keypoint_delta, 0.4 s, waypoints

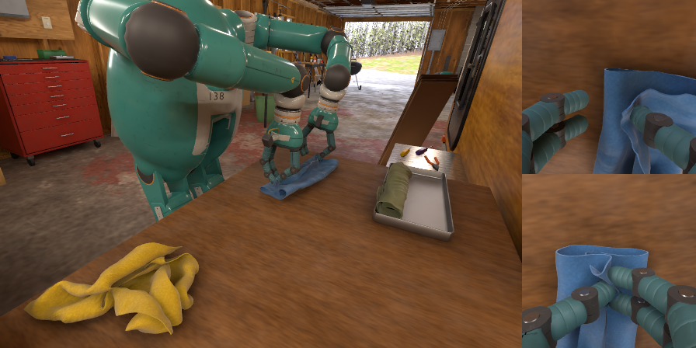R 53 295 635, -6 100 4, -84 -7 53, 0, tips 0 -4 142, 12 7 145, -12 6 145. L 173 299 833, -16 98 11, 83 19 -53, 34, tips 0 26 146, 12 -25 147, -12 -25 147. Base. Camera 1138, 1 41 91, 100 -3 0

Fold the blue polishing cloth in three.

R489505507512500492512502492t500519488i500482491m500483491 L491499506507500494499501500t500500500i500499500m500500500 B500500500
